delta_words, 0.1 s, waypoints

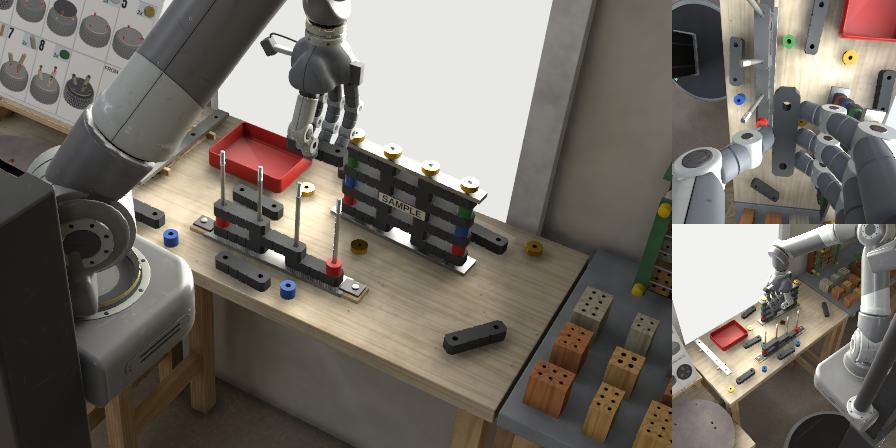R 24 913 1315, -2 100 -5, 48 5 87, 20, tips 0 -22 175, 30 22 178, 0 22 178, -30 22 178. Base. Camera 1975, 4 63 77, 100 -6 0

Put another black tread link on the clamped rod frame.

R right 4 up 3 near 56 tipaway 1 cw 1 close 14t500514494i500490497m500490497r500492497
